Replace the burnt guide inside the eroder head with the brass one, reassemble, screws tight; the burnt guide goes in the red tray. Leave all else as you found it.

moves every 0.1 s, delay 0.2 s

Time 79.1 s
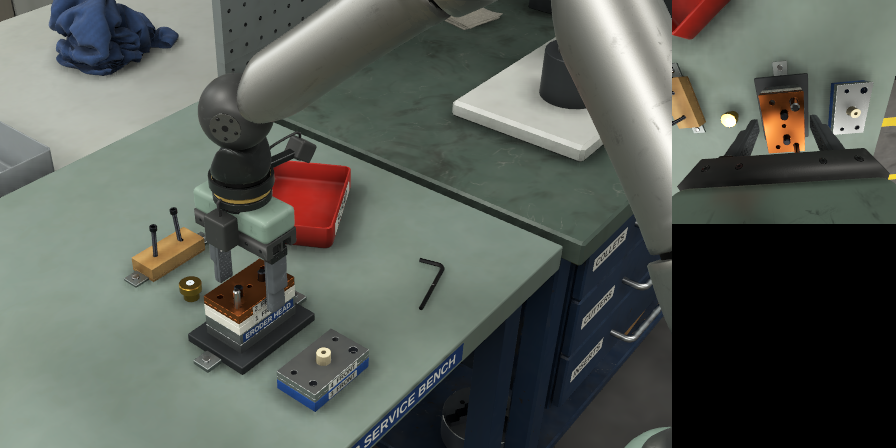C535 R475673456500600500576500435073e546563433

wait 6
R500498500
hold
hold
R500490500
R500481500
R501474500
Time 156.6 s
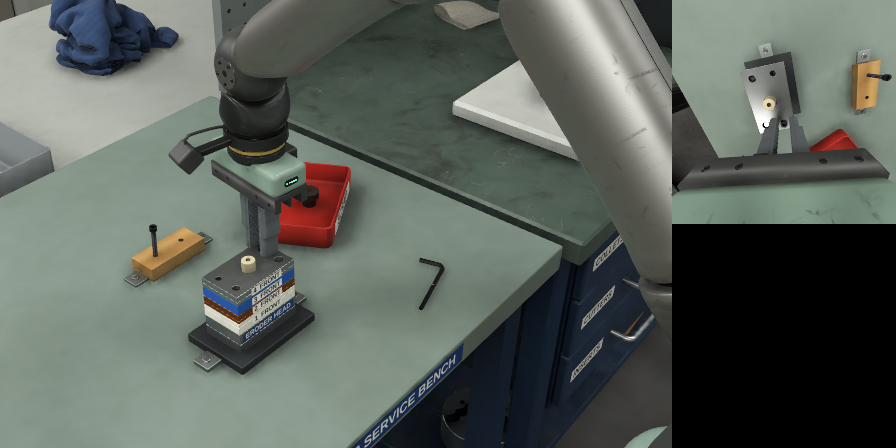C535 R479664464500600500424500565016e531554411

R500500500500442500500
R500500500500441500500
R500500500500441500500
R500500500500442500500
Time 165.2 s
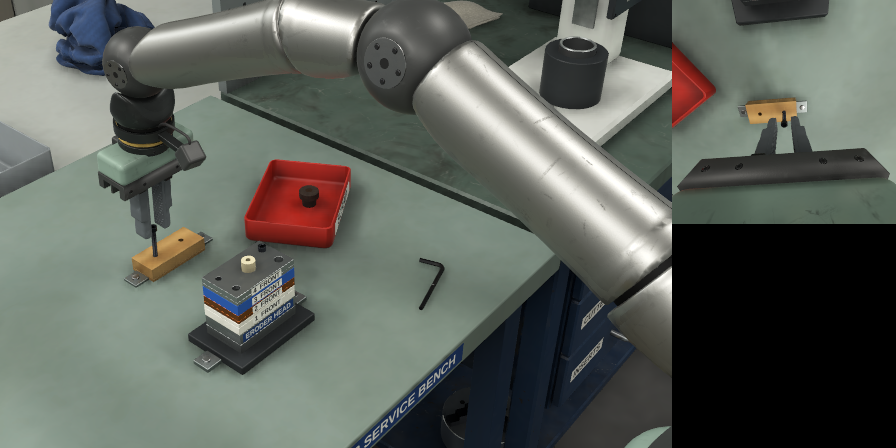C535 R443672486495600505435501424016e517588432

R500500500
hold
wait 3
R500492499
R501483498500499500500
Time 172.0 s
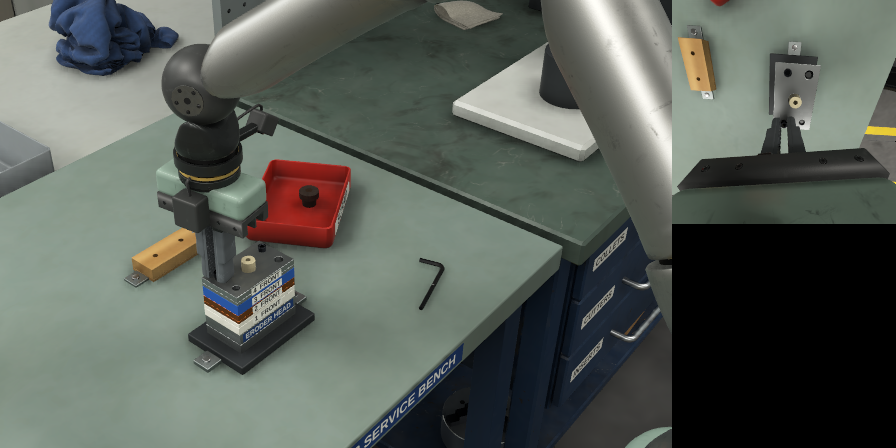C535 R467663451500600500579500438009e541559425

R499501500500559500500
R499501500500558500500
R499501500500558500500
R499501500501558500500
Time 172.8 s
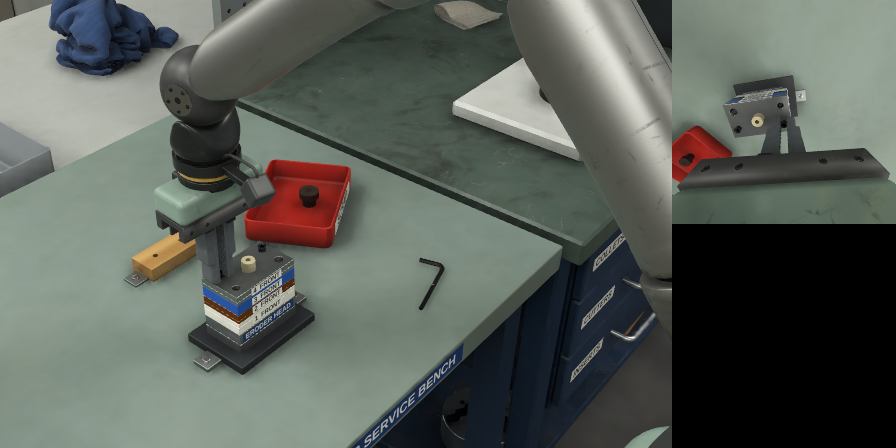C535 R467663451500600500423500437009e532555412

R499501501501559500500
R500501501501558500500
R500501501501558500500e493501489
R500501501500558500500
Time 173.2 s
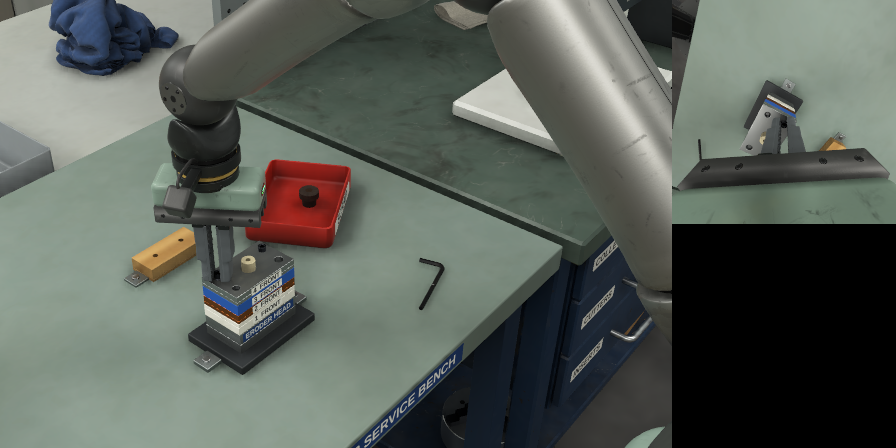C535 R467663451500600500402500521009e527555406

R500501501500558500500
R500501501501558500500
R500501501501558500500
R500501500500559500500
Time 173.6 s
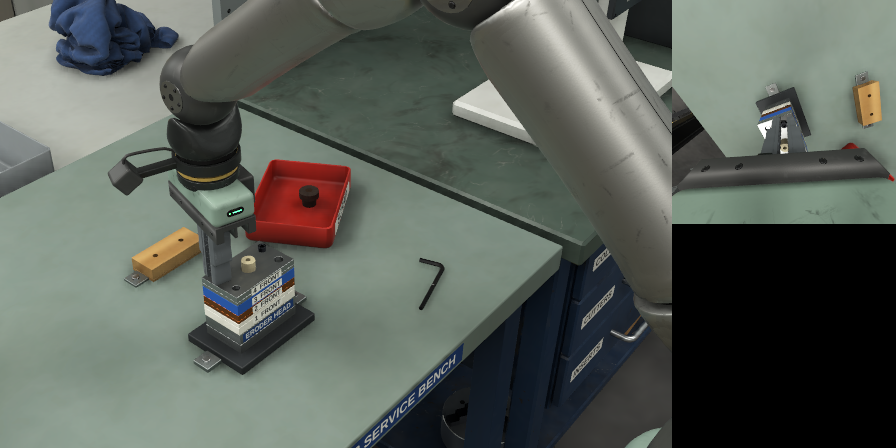C535 R467663451500600500455500589009e524555401

R500501500500554500500
R500501500500533499500
R500501500500508499510
R500501500500477500507
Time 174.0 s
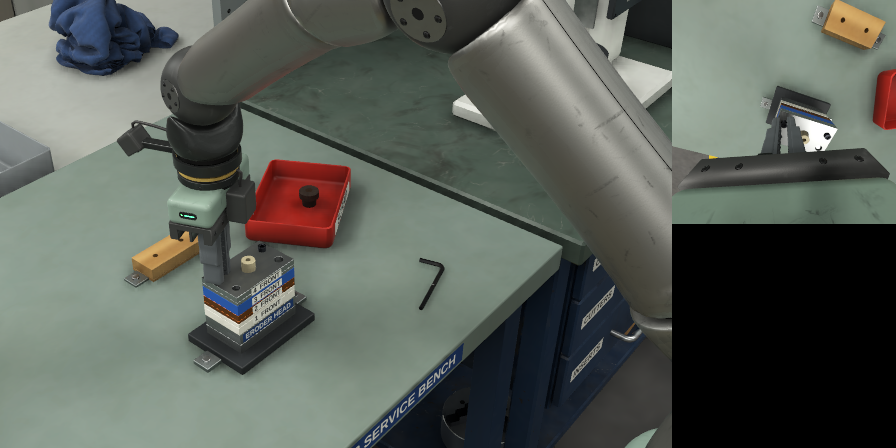C535 R467663451500600500535500594009e519557394

R500500500500452500500
R501499500500443500500
R500500500500442500500
R500500500500442500500
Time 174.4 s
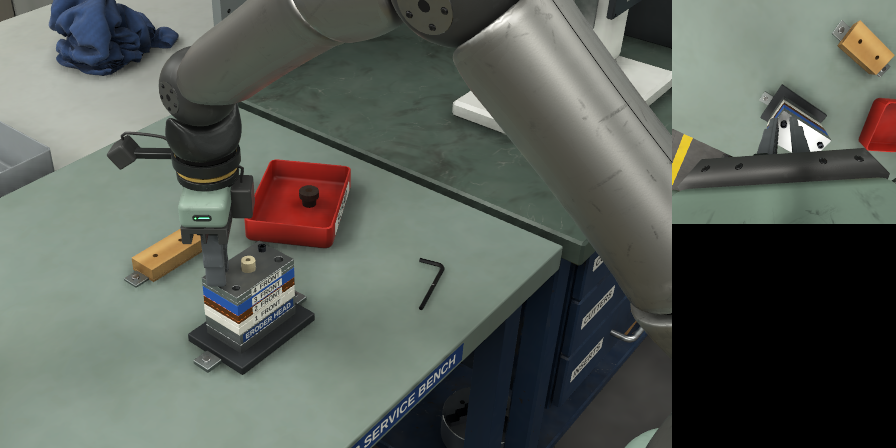C535 R467663451500600500491500600016e520556396

R500499500500441500500
R500499500499441500500
R500500500499442500500
R500500500500442500500
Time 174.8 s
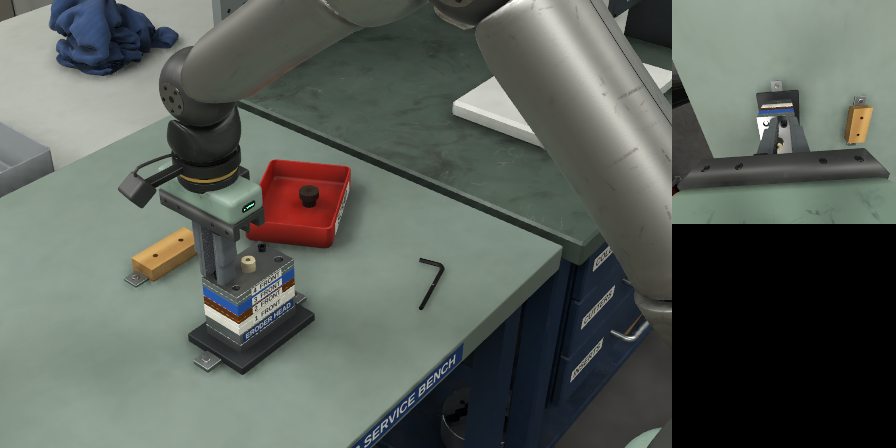C535 R467663451500600500417500555016e525555402

R500500500500442500500
R500500500500442500500
R500500501500442500500e512501518
R500500500499441500500
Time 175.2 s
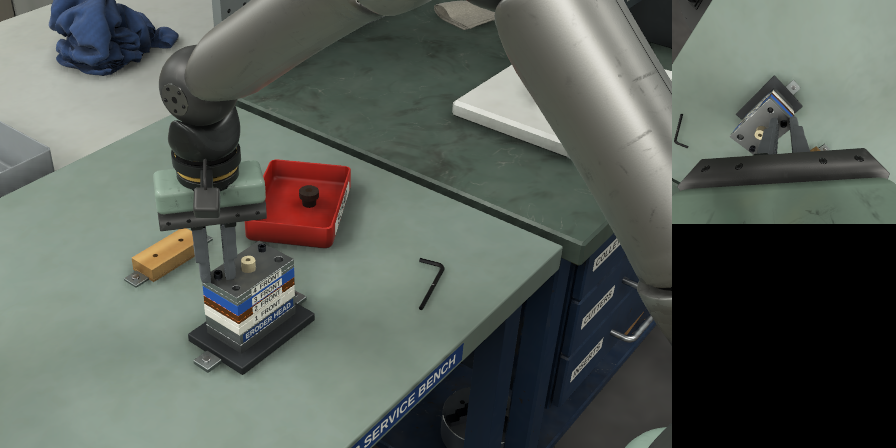C535 R467663451500600500405500470016e529555408

R500500500499442500500
R500500499500442500500
R500500500500442500500
R500500501500442500500
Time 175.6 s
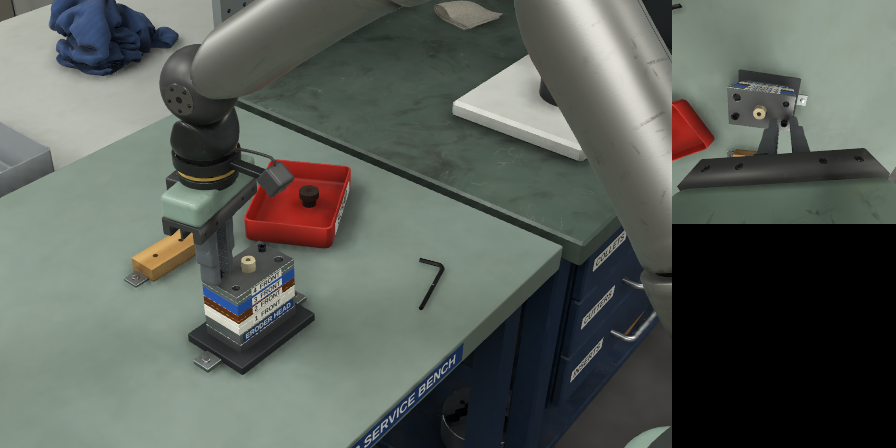C535 R467663451500600500464500407016e534555415

R500500500500442500500
R500500499500442500500
R500500500500442500500
R500500500500441500500
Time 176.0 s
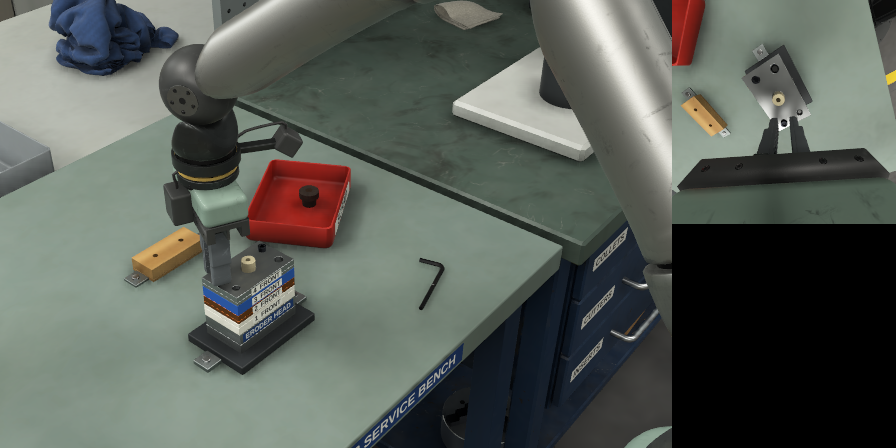C535 R467663451500600500551500414016e538557421

R500500500500441500500
R500500500500442500500
R500500500500442500500
R500500500500442500500e511512519
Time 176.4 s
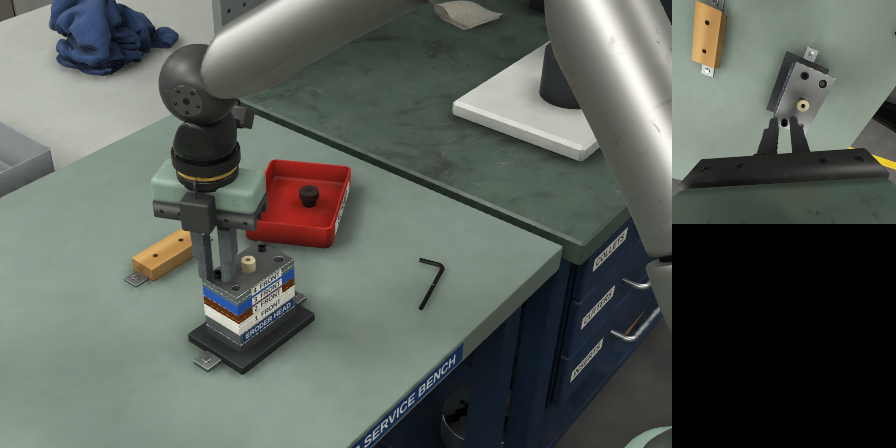C535 R467663451500600500599500486016e542560428

R500500500499446500500
R500500501499467500500
R500500500500489500500
hold
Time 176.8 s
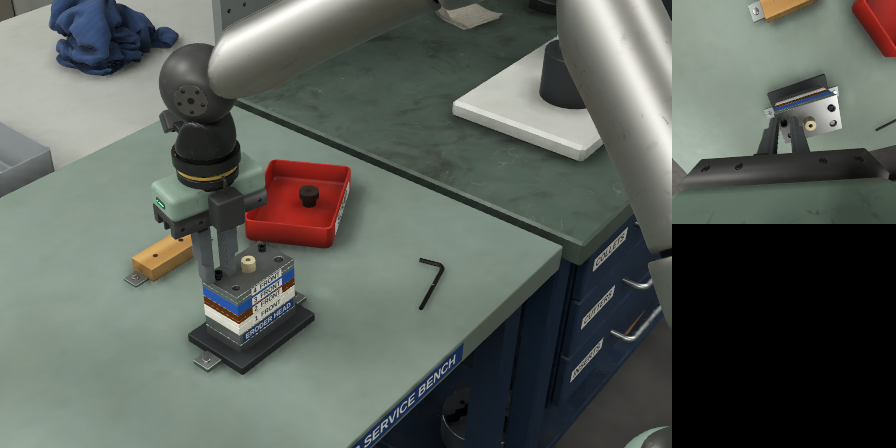C535 R467663451500600500578500563016e547565436

hold
R500501500500525500484
R500501500500550500500
R500500500500558500500
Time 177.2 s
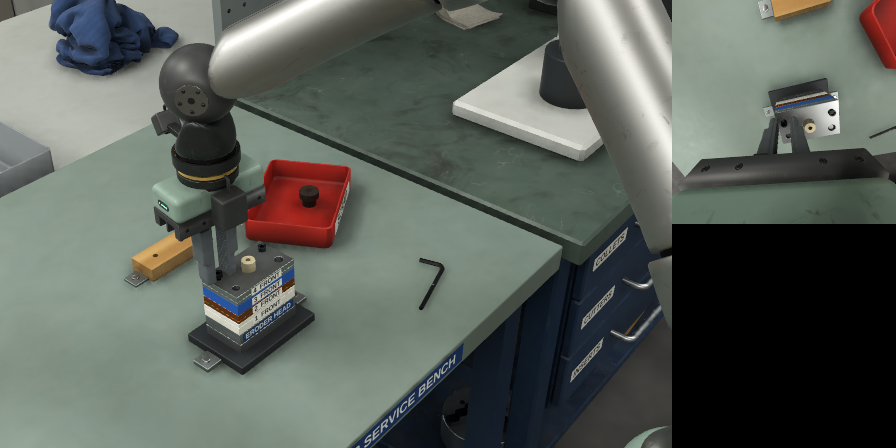C535 R467663451500600500579500562016e547565436

R500500500500558500500
R500500500500558500500
R500500500500559500500
R500500500500559500500
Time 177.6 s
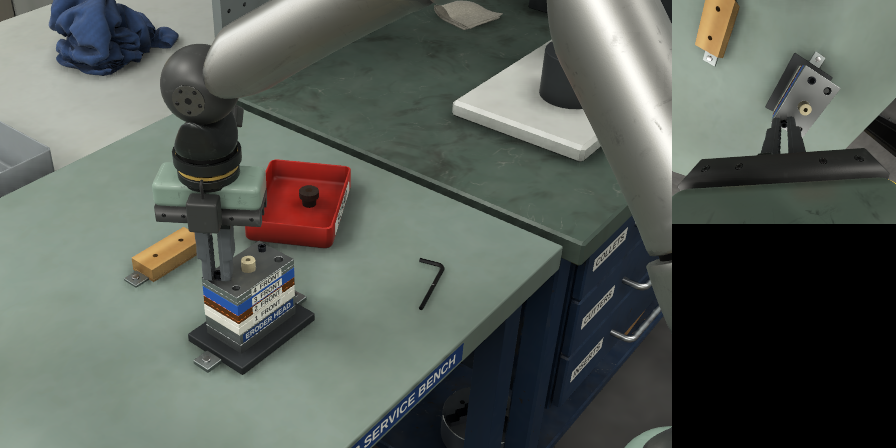C535 R467663451500600500598500479009e543561430

R500500500500558500500
R499500500500558499500
R499500500500558499500
R499500500500558500500
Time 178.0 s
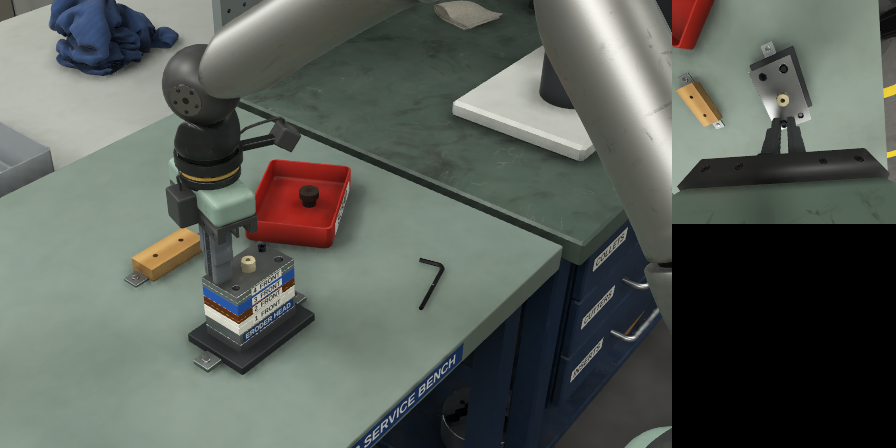C535 R467663451500600500544500410009e539557422

R499500500501559500500e493497488
R499500501501559500500
R499500501500558500500
R499500501500558500500
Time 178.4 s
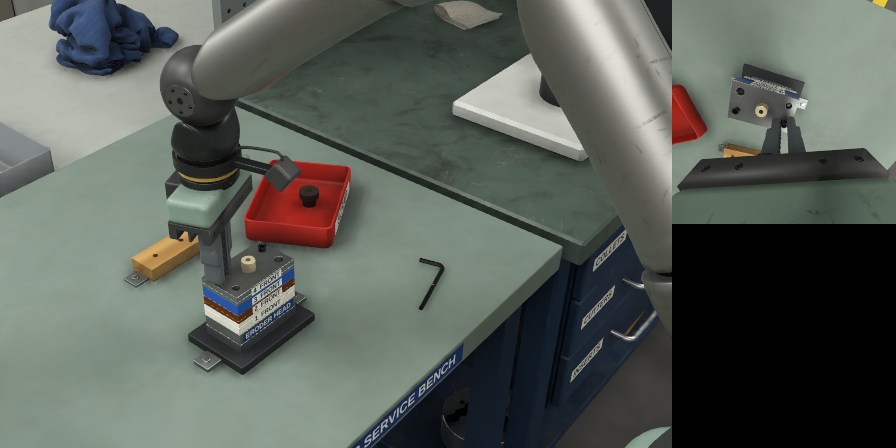C535 R467663451500600500457500410009e535556416

R499500501501558500500
R500500501501558500500
R500500501500558500500
R500500501500559500500
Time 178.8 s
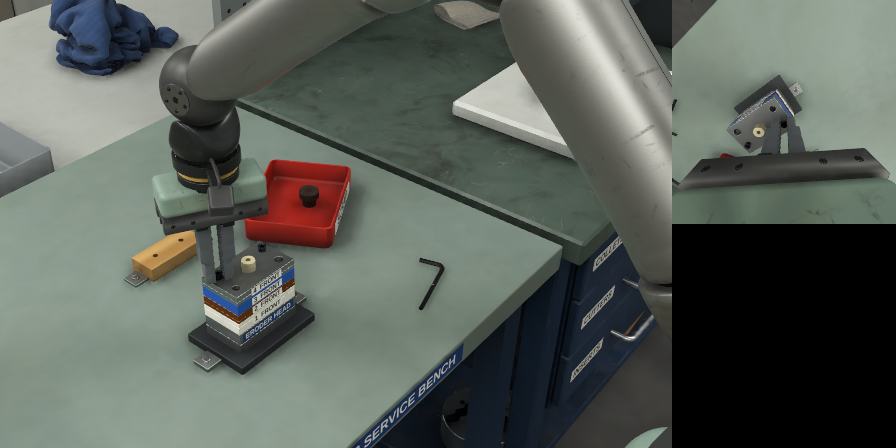C535 R467663451500600500403500476009e530555410

R500500501501559500500
R500500501501558500500
R500500501500558500500
R500500501500558500500
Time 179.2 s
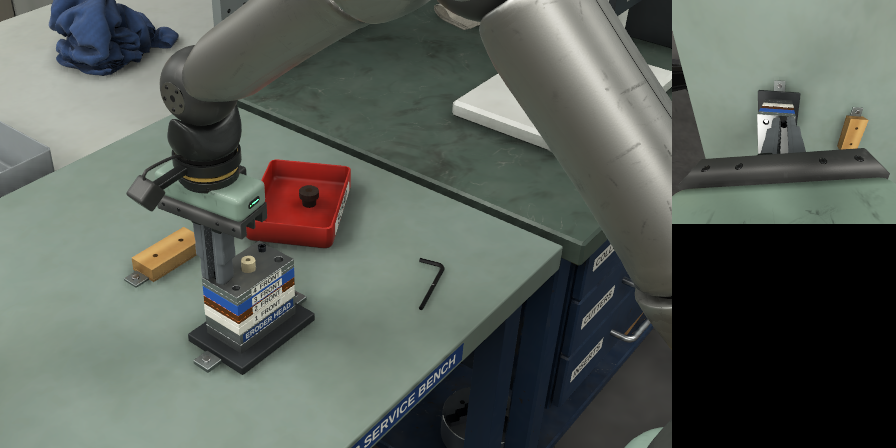C535 R467663451500600500421500562009e526555404

R501500501501558499500
R501500501501558499500
R501500501500554500500
R501500500500534500500
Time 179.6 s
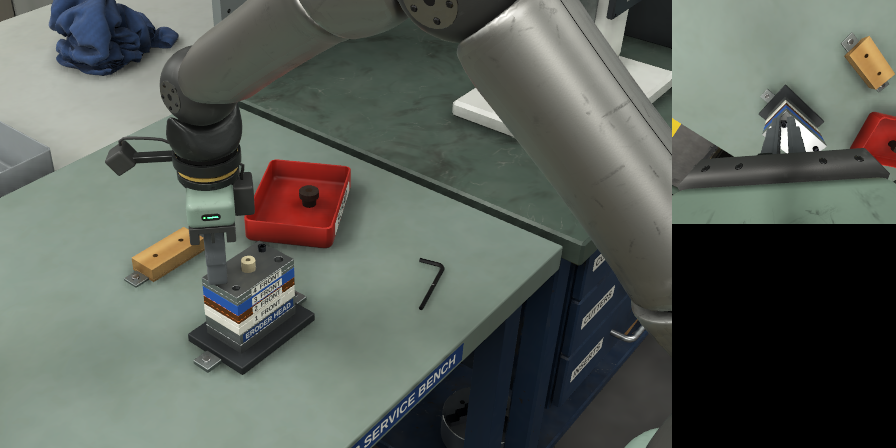C535 R467663451500600500499500600009e521556397

R501500500500508499510
R501500500500477499507
R500500500501452500500
R500500500500443501500
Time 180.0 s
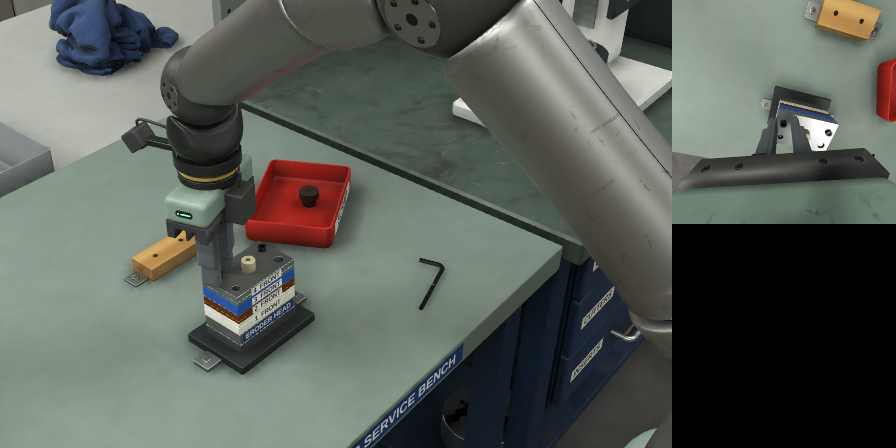C535 R467663451500600500532500595019e518557394

R500500500500442500500
R500500500500441500500
R499500500500441500500e512497517
R500500500500442500500
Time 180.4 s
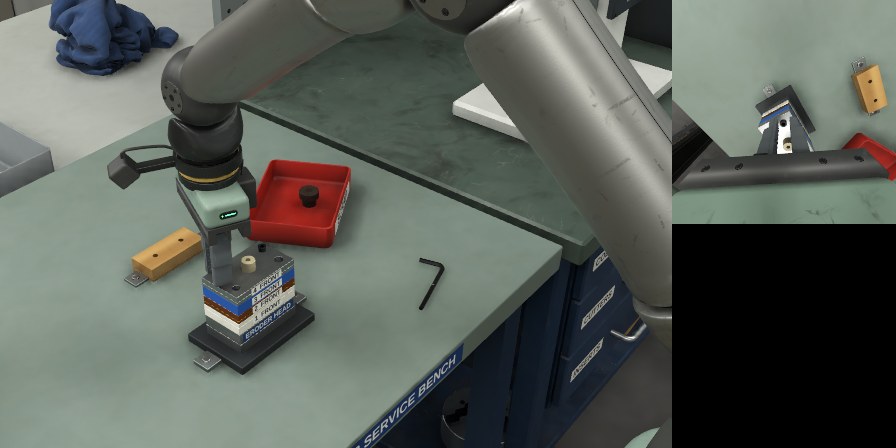C535 R467663451500600500449500586016e522555399

R500500500500442500500
R500500499500442500500
R500500500500442500500
R500500500500442500500
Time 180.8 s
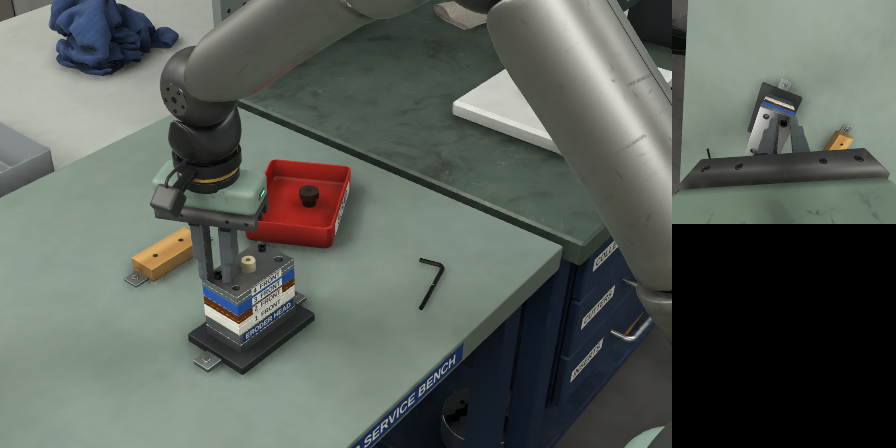C535 R467663451500600500401500514016e527554406

R500500500500442500500
R501500500500442499500
R501500500500442499500
R499500500500441500500
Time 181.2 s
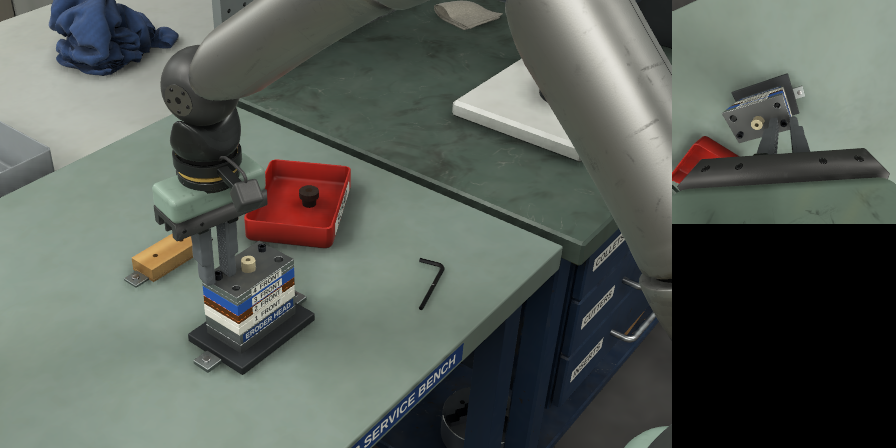C535 R467663451500600500427500431016e532555411

R499500501500442500500
R500500500500442500500
R500500500499442500500e512506518
R501500500499442500500
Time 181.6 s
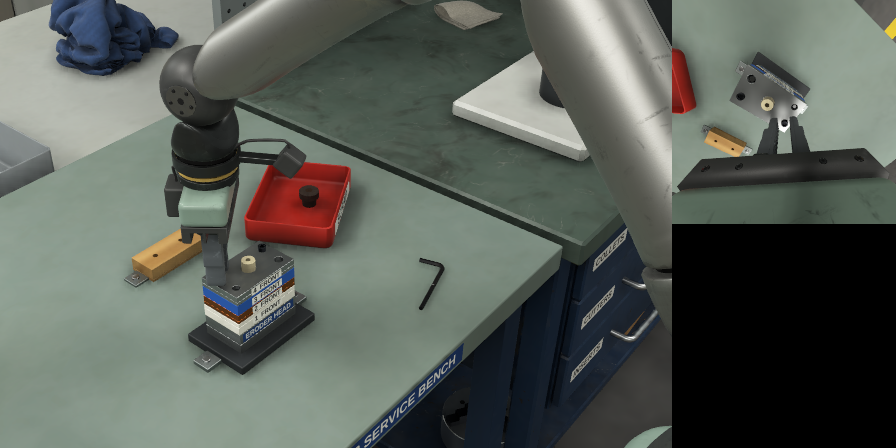C535 R467663451500600500508500400016e536556418

R500500500500442500500
R500500499500441500500
R500501500500441500500
R500500501500442501500
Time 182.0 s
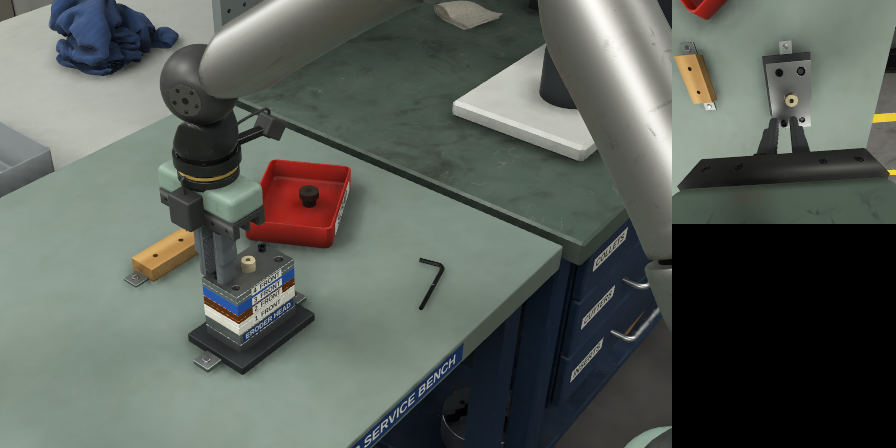C535 R467663451500600500583500444016e540558425

R500500499500442500500
R500500500500442500500
R500501500500446500500e510513518
R500500500500467500500
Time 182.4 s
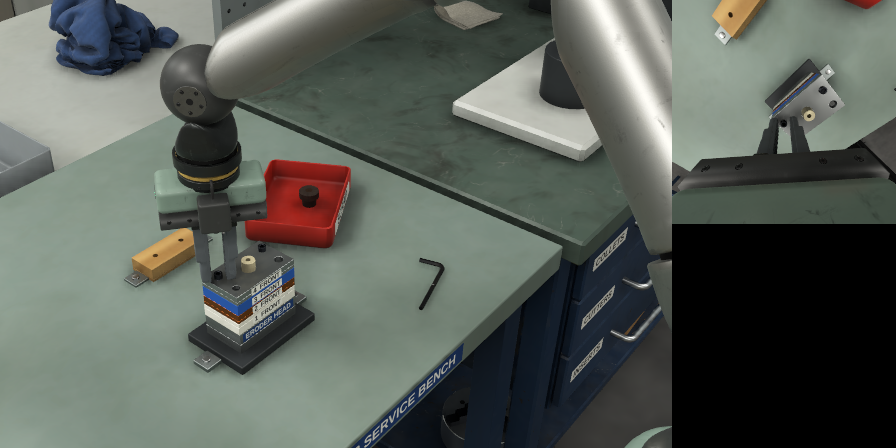C535 R467663451500600500595500530016e545562432

R500500500500489500500
hold
hold
R500500500500525500484
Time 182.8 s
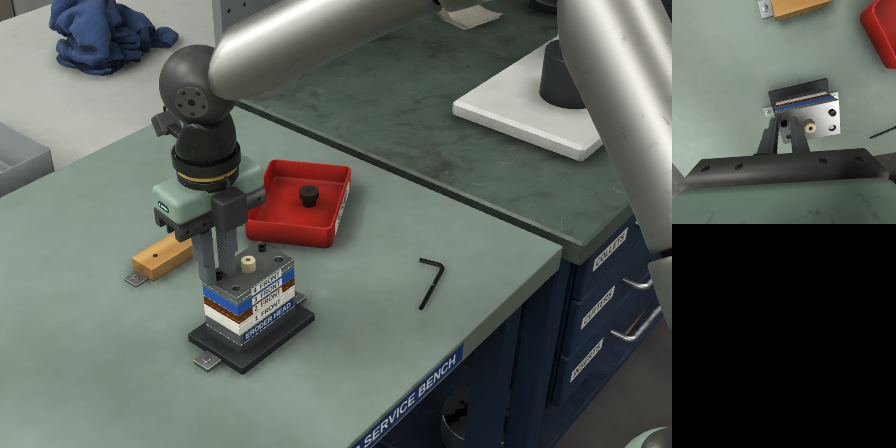C535 R467663451500600500575500566016e547566437

R500500500500550500500
R500499500500558500500
R500499500500558500500
R500499500500558500500
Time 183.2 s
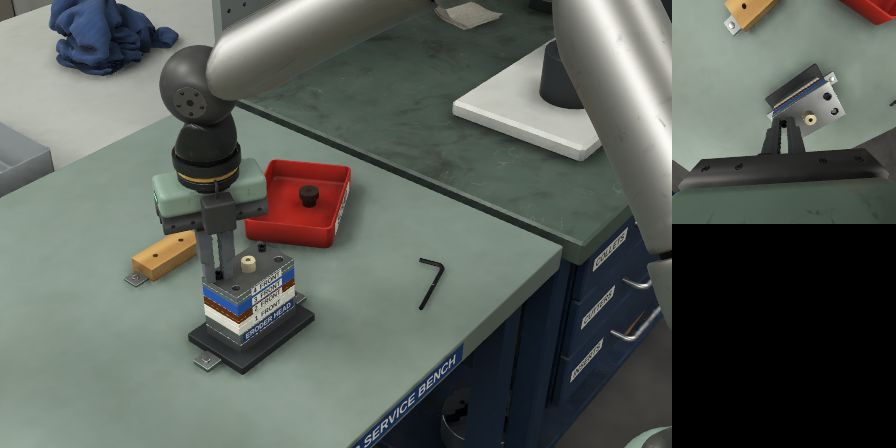C535 R467663451500600500597500523008e546563433

R500499500500558500500
R500499500500558500500
R500499500500558500500
R500499500500559500500
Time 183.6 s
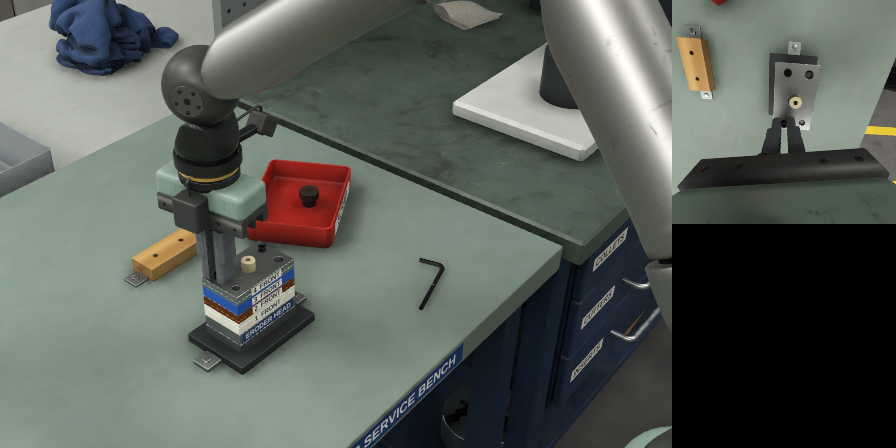C535 R467663451500600500579500438008e541559426

R500499500500559499500
R499499501500558499500
R499499501500558500500
R499500501500558500500e493497488
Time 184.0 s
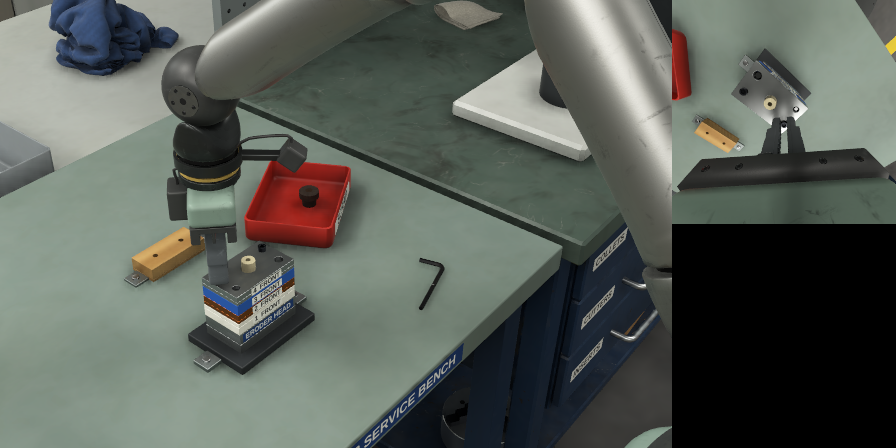C535 R467663451500600500501500400008e537556419

R500500501501558500500
R500500501501558500500
R500499501500558500500
R500499501500558500500
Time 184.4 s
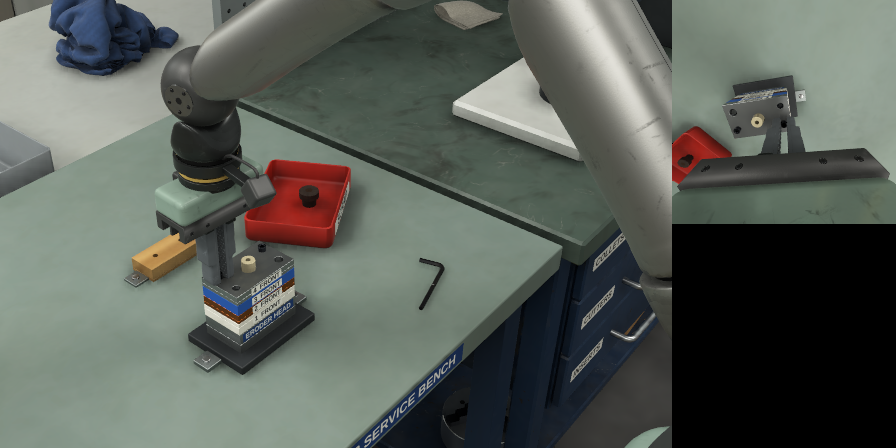C535 R467663451500600500422500437008e532555413

R500500501500559500500
R500500501500559500500
R500500501500558499500
R500500501500558499500
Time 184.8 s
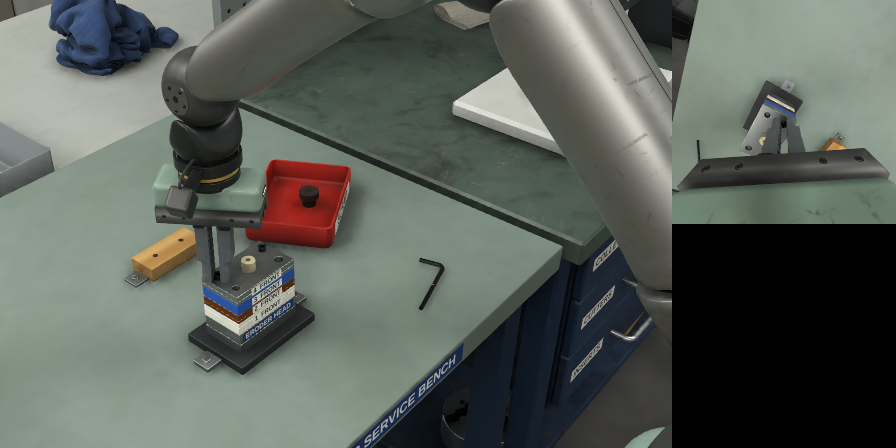C535 R467663451499600499402500522008e528555407

R500500501501558499500
R500500501501558500500
R501500501501558500500e492502488
R501500501500558500500
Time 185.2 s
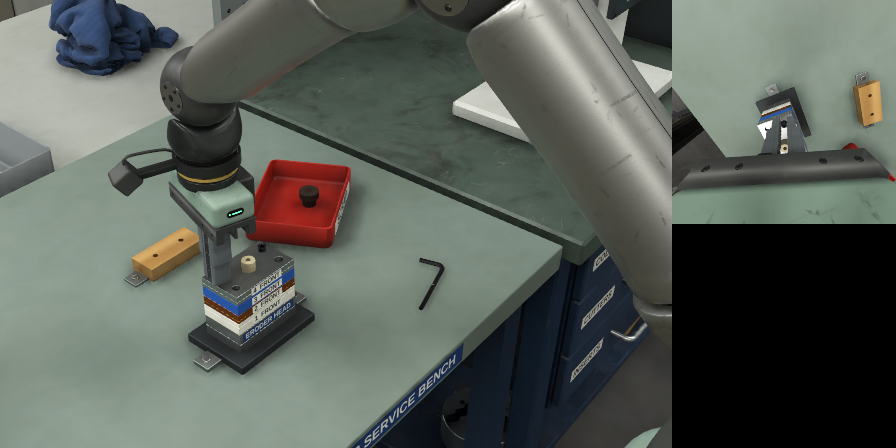C535 R467664451500600500455500590008e523555400

R501500501500554500500
R501500501500534499500
R501499501500508499510
R501500501500477500508
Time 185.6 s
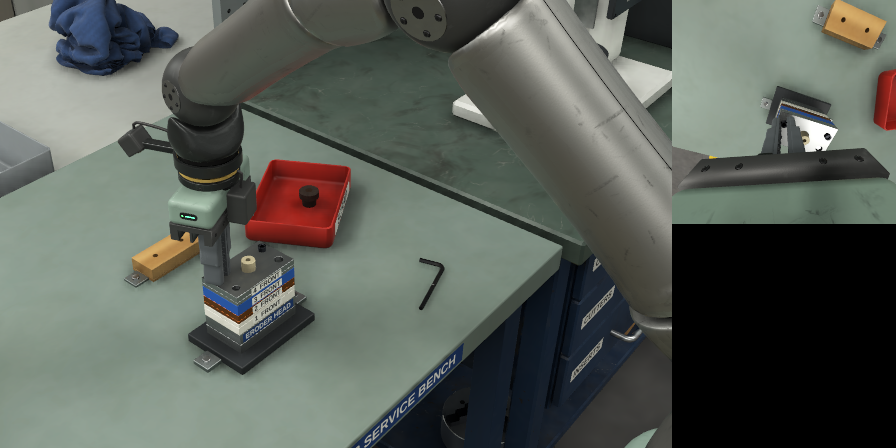C535 R467664451499600500535501594008e519557395

R501500500501452500500
R500500499500443500500
R499500499500442500500
R500500501500441500500
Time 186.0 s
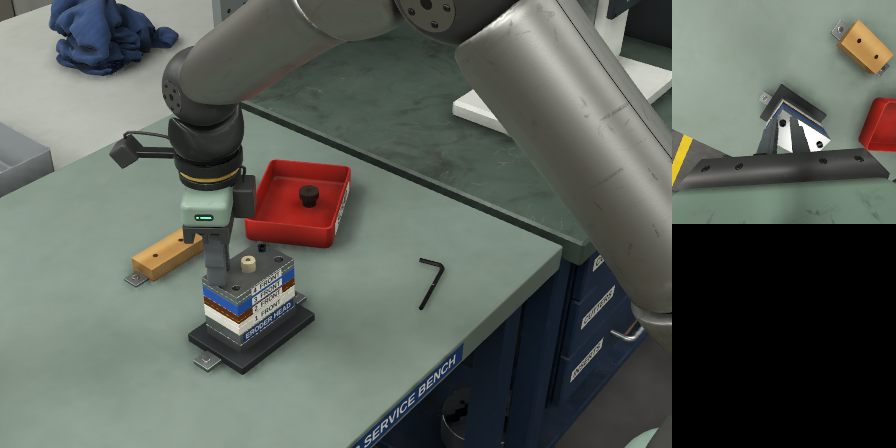C535 R467663451500600500492500600016e520556396

R500500500500441500500
R500500500500442500500
R500500500500442500500
R500500500500441500500
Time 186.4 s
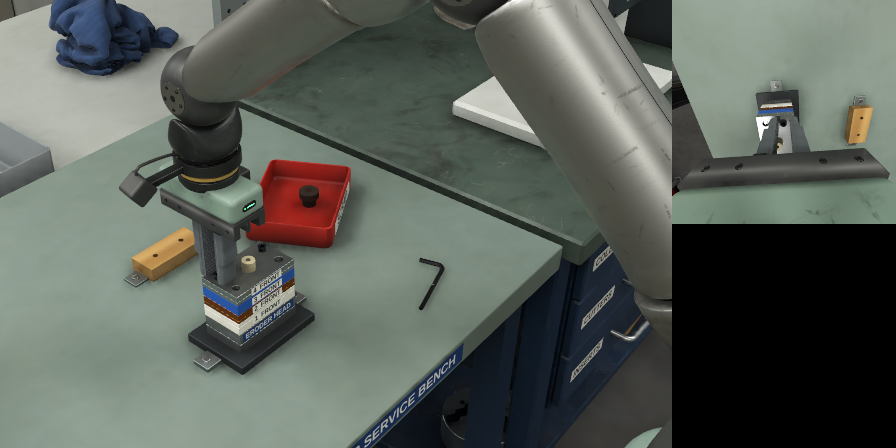C535 R467663451500600500417500556016e525555402

R500500500500442500500
R500500499500442500500
R500500500500442500500
R500500500500442500500e511502518
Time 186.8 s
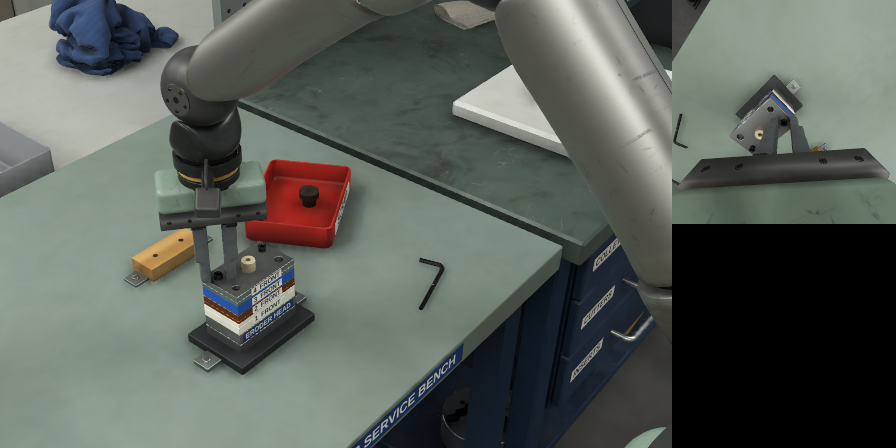C535 R467663451500600500405500470016e529555408

R500500500500442500500
R500500500500442500500
R500500500500441500500
R500500500500441500500
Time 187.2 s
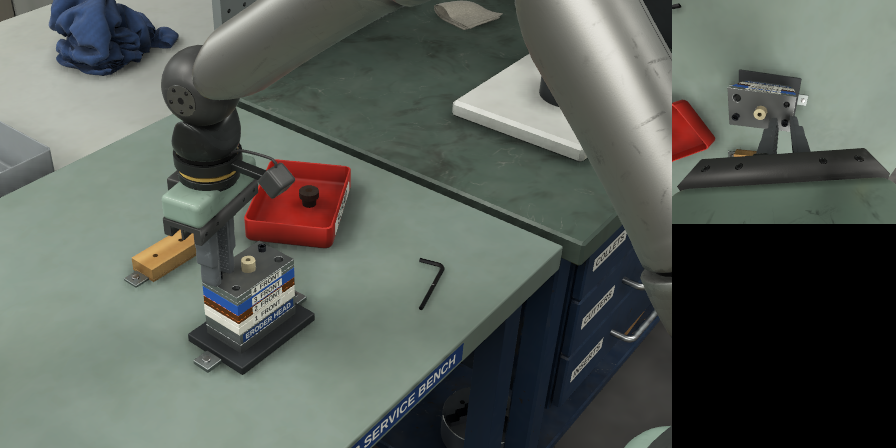C535 R467663451500600500464500407016e534555415

R500500500500442500500
R500500500500442500500
R500500500500442500500
R500500500500442500500
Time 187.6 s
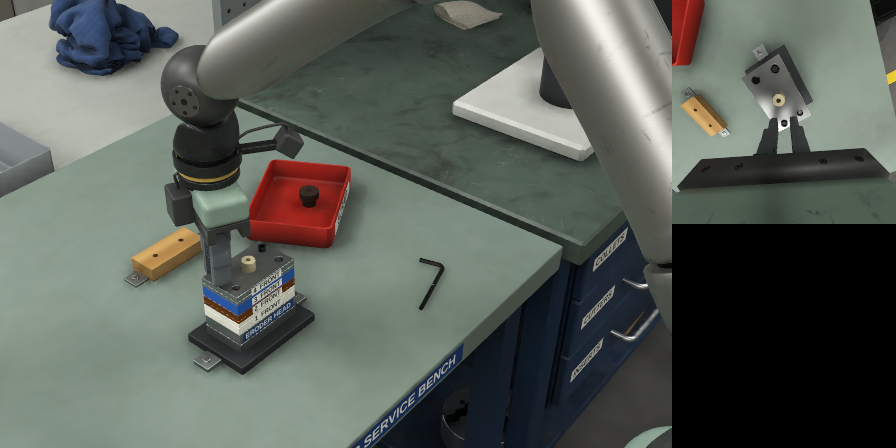C535 R467663451500600500551500414016e538557422

R500501500500442500500
R500500500500442500500
R500500500500442500500e511511518
R500500500500442500500
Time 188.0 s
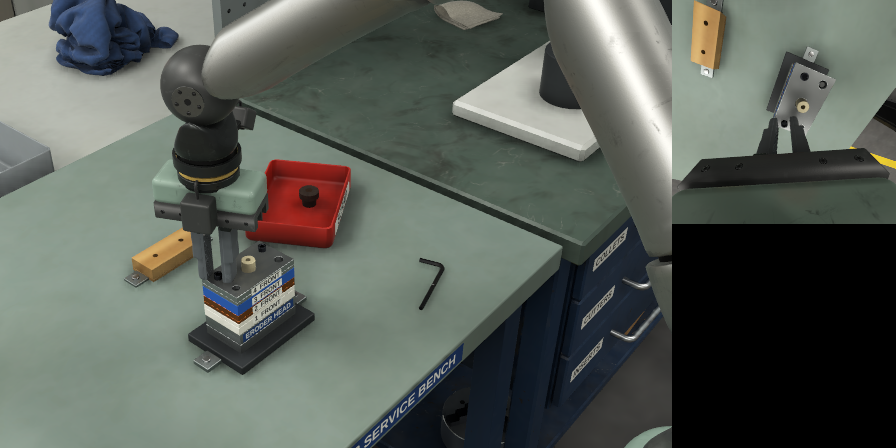C535 R467663451500600500599500486016e543560428

R501501500500446500500
R500500500500466501500
hold
R500500500500499500500
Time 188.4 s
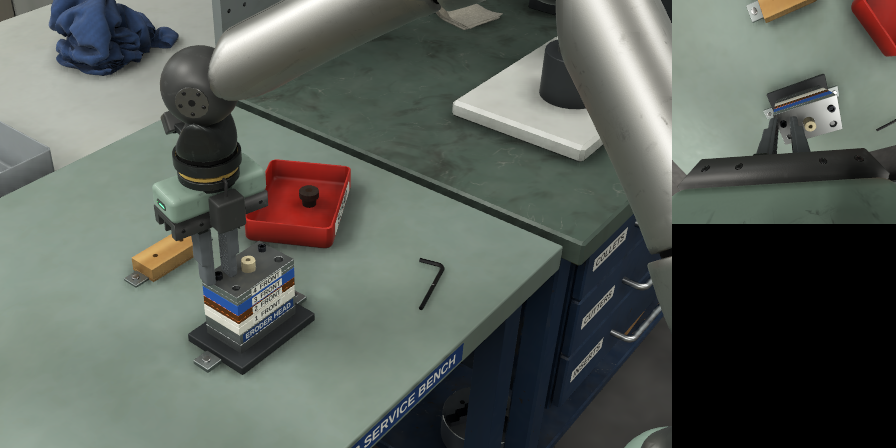C535 R467663451500600500578500562016e547565436

hold
R500500500500504500484
R500500500500525500500
R500500500500547499500
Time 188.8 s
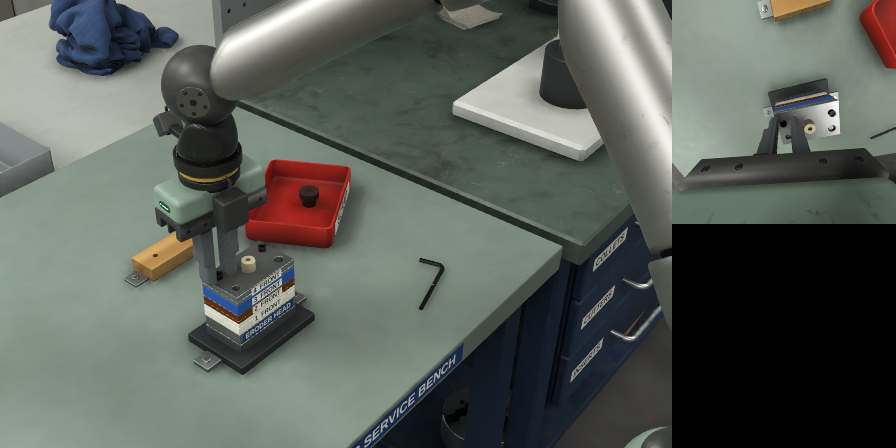C535 R467663451500600500576500565014e548565436

R500500500500557499500
R500501499500558500500
R500501500500559500500
R500501500500558500500
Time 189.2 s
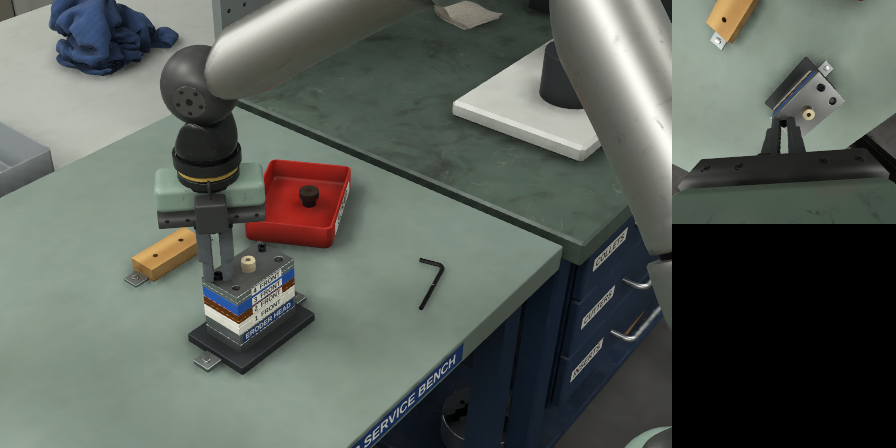C535 R467663451500600500600500501009e544562431

R499501500500558499500e491494486
R499500500500558499500
R499500500500558500500
R499500500500558500500
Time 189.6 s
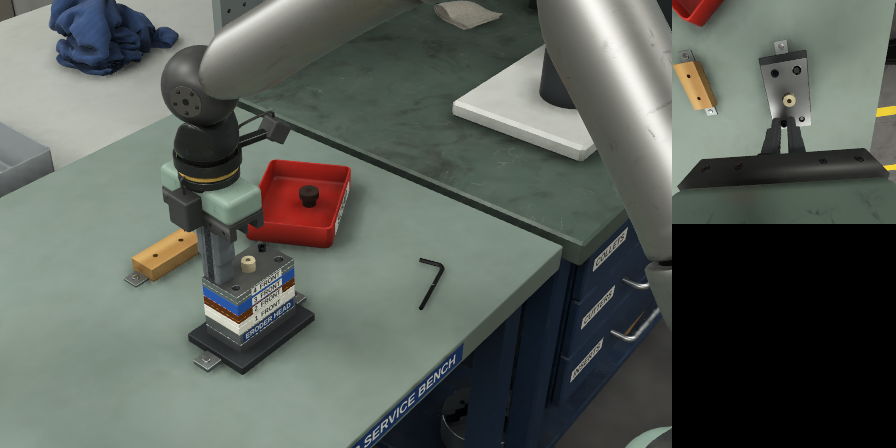C535 R467663451500600500563500422009e540558424

R499500500500558500500
R499501500501559500500
R499501500501559500500
R499501500500558500500
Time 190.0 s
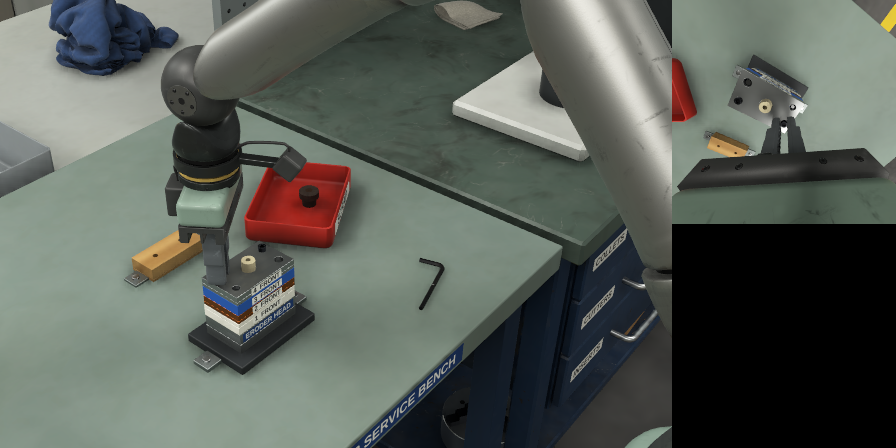C535 R467663451500600499479499402009e536556418

R499500500500558500500
R499500500500558500500
R499500501500558500500
R499500501500558500500
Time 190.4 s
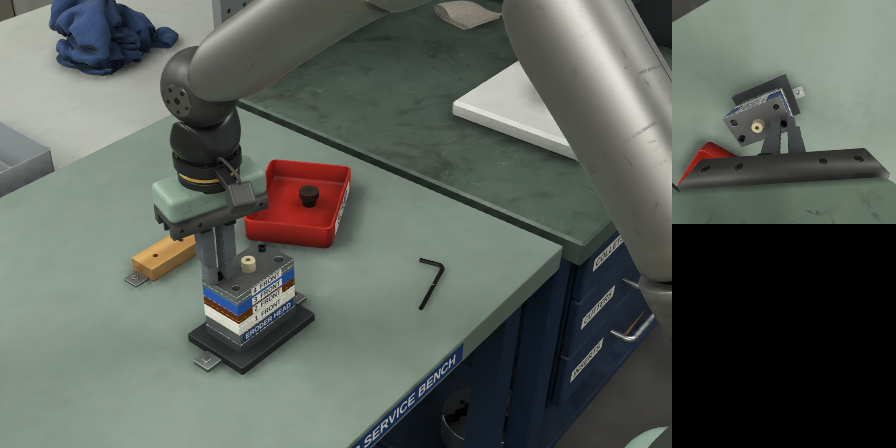C535 R467664451500600500410500456009e531555411

R499501501500558500500e492500489
R500501501501558500500
R500501501501559500500
R500500500500559499500
